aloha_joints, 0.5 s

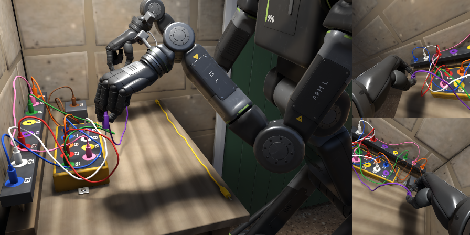R joints 20 12 5 120 19 -100 7, 459 -249 184, 3 12 -99, 100 0 3, 2, tips 15 36 123, 16 61 125, 6 45 64, -10 43 58, -21 42 52. L joints 22 1 -34 113 -32 -95 57, 495 97 187, 37 0 -93, -80 -51 -32, 2, tips 15 -35 124, 17 -58 126, 7 -45 63, -10 -43 56, -22 -41 51. Torso joints 370. Base. Camera 465 724 460, -18 -90 -41, -98 19 2
[0.388, 0.021, -0.598, 1.978, -0.562, -1.654, 0.998, 0.02, 0.015, -0.035, 0.124, 0.017, -0.058, 0.126, 0.007, -0.045, 0.063, -0.010, -0.043, 0.056, -0.022, -0.041, 0.051, 0.341, 0.216, 0.080, 2.090, 0.334, -1.747, 0.127, 0.02, 0.015, 0.036, 0.123, 0.016, 0.061, 0.125, 0.006, 0.045, 0.064, -0.010, 0.043, 0.058, -0.021, 0.042, 0.052, 0.370, 0.000, 0.000, 0.000]

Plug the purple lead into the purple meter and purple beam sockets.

[0.820, -0.109, -0.711, 1.336, -0.295, -1.608, 1.671, 0.00, 0.017, -0.050, 0.119, 0.019, -0.043, 0.120, 0.007, -0.045, 0.062, -0.010, -0.042, 0.056, -0.022, -0.041, 0.051, 0.464, 0.201, -0.074, 1.806, 0.542, -1.471, 0.442, 0.00, 0.016, 0.046, 0.121, 0.017, 0.050, 0.122, 0.006, 0.045, 0.063, -0.010, 0.043, 0.057, -0.021, 0.041, 0.051, 0.370, 0.000, 0.000, 0.000]
